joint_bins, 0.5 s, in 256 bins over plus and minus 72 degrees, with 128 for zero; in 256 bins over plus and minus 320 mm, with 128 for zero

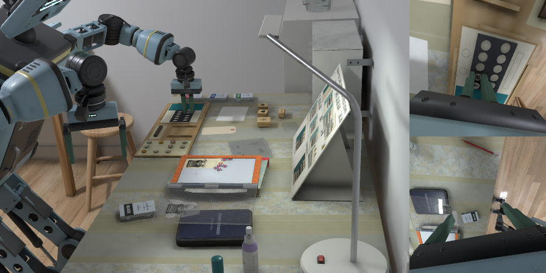R joints 141 66 -94 114 -76 102 -61, 438 -337 253, -2 -2 -100, -94 -35 2, 110. L joints 127 78 -118 91 91 -70 -77, 454 541 25, -1 1 -100, -100 -1 1, 16. Torso joints 372. Base. Camera 936 -1486 808, -19 90 -40, 98 17 -7

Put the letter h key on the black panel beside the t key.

128 128 128 128 128 128 128 255 128 128 128 128 128 128 128 68 128 128 128 128
